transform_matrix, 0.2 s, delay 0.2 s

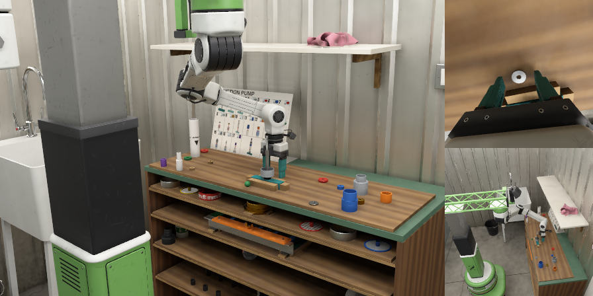R 761 136 38, 0 0 -100, -4 -100 0, 63. Base. Camera -636 -907 607, 70 66 -26, 68 -74 -3
matrix: 0.999 -0.039 -0.004 0.761 -0.039 -0.999 0.002 0.136 -0.004 -0.002 -1.000 0.038; gripper: 0.063
base: 0.000 0.000 0.000

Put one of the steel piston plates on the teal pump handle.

matrix: 0.999 -0.037 -0.001 0.761 -0.037 -0.999 0.002 0.136 -0.001 -0.002 -1.000 0.024; gripper: 0.048
